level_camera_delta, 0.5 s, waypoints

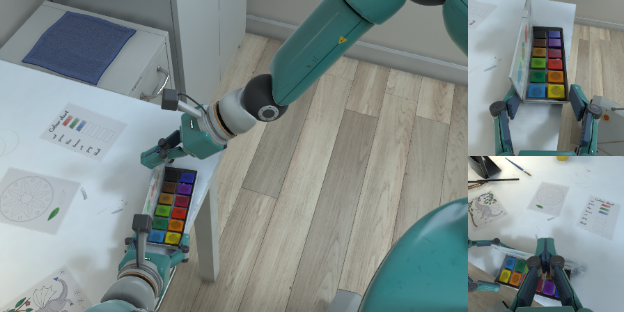R -134 689 481, -81 57 -9, -12 0 99, 0. L -117 789 379, 12 57 81, 99 0 -15, 69. Camera 808, 1 82 58, 100 -1 0

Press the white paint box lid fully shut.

R506530501499500500500 L500500500500500500497
